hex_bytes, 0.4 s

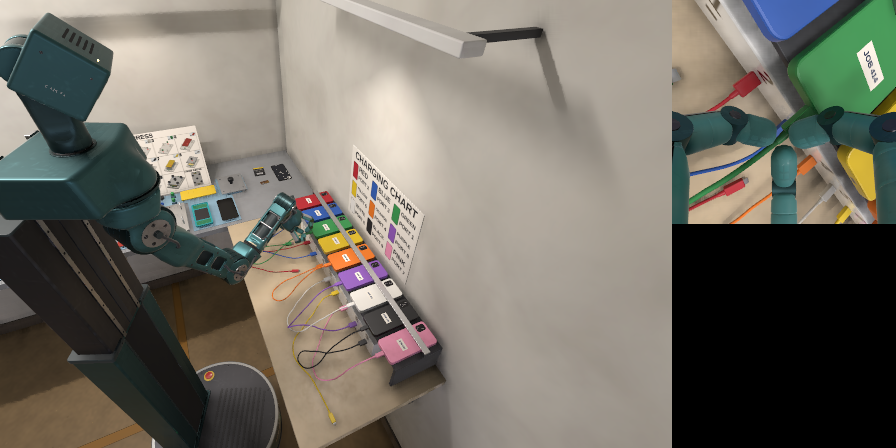R -92 905 950, 48 86 19, 74 -28 -62, 11, tips 0 -15 136, 11 7 136, -12 7 136. Base. Camera 1016, 2 67 75, 100 -3 0

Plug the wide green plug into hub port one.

7EB7F37C4800800800E4B80080F7F2800800800800800800800800800
